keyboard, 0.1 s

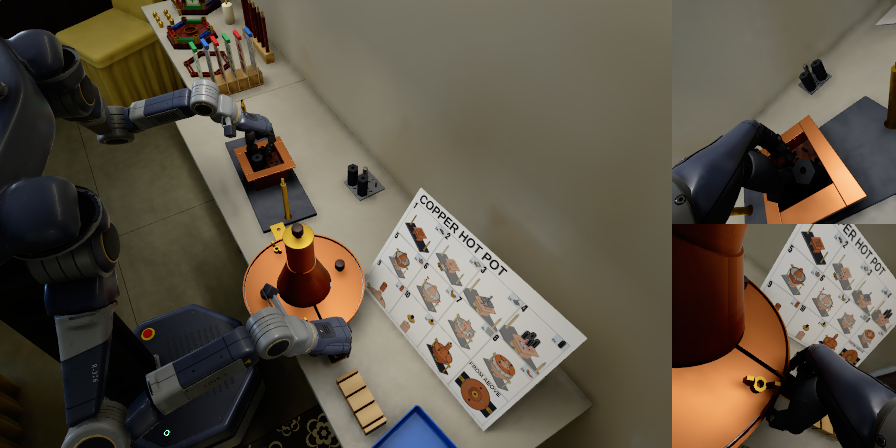R -17 912 379, 2 100 1, 91 -2 41, 37, tips 15 11 124, 15 83 126, 7 43 74, -10 40 66, -22 39 60. L -215 853 936, 0 100 0, -91 0 -41, 4, tips 15 -36 124, 24 -55 126, 6 -54 125, -10 -40 66, -21 -39 59. Base. Camera 1741, 0 79 62, 100 1 0

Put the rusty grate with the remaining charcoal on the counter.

R> x1 L> x4 middle 0 1 -1
